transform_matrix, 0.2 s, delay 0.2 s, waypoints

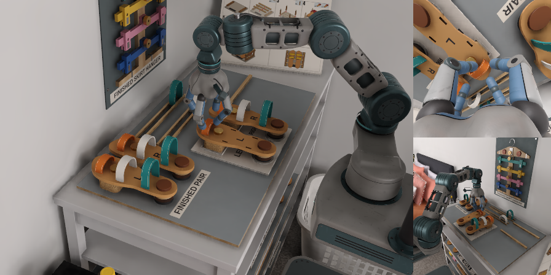R 527 40 112, -1 -8 -100, 100 7 -1, 33, tips 0 -26 158, 35 0 158, 0 27 157, -56 0 157. Base. Camera 37 1078 876, 34 -73 -59, -88 -47 6
matrix: -0.069 0.998 -0.009 0.527 0.995 0.068 -0.078 0.040 -0.077 -0.015 -0.997 0.112; gripper: 0.033; thumb: 0.000 -0.026 0.158; index: 0.035 0.000 0.158; middle: 0.000 0.027 0.157; ring: -0.056 0.000 0.157
base: 0.000 0.000 0.000

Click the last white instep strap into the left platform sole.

matrix: -0.070 0.997 -0.018 0.527 0.994 0.069 -0.083 0.040 -0.081 -0.023 -0.996 0.135; thumb: 0.000 -0.026 0.157; index: 0.034 0.000 0.158; middle: 0.000 0.026 0.157
